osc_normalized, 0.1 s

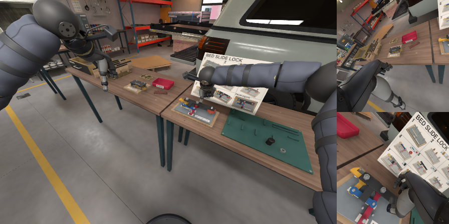R 662 -233 71, 0 0 -100, 85 -53 0, 14, tips 15 27 107, 19 67 109, 7 44 65, -10 42 58, -22 41 53. L 574 204 248, 0 0 -100, -100 0 0, 96, tips 15 12 123, 21 -106 124, 4 -106 125, -13 -107 122, -28 -104 102. Base. Camera 135 -4 453, 75 -5 -66, -6 -100 0

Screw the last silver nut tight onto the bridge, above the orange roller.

[-0.097, -0.094, -0.001, -0.001, 0.006, -0.037, 0.68, 0.000, 0.000, 0.000, 0.000, 0.000, 0.000, 0.000, 0.002, 0.009, 0.000, -0.002, 0.012, 0.003, -0.004, 0.011, 0.000, 0.000, 0.000, 0.000, 0.000, 0.000, -1.00, 0.000, 0.000, 0.000, 0.000, 0.000, 0.000, 0.000, 0.000, 0.000, 0.000, 0.000, 0.000, 0.000, 0.000, 0.000, 0.000, 0.000, 0.000]
